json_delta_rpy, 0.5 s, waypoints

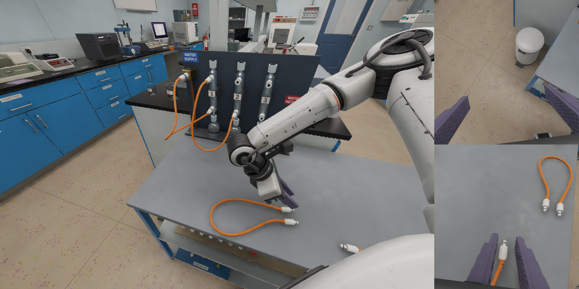R 293 -335 79, -29 -60 -74, -90 43 0, 29. L 417 300 362, 42 0 -91, 0 -100 0, 128. Base. Head -22 39. Camera 150 -32 499, 72 -29 -64, -37 -93 0

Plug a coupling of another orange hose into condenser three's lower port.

{"right": {"position": {"x": 1.4, "y": 1.1, "z": -63.1}, "rotation": {"roll": 0.3, "pitch": -0.1, "yaw": -0.7}}, "left": {"position": {"x": -0.3, "y": 0.1, "z": 0.1}}, "base": {"forward": 0.2, "left": -0.1, "turn_left": 0.0}}
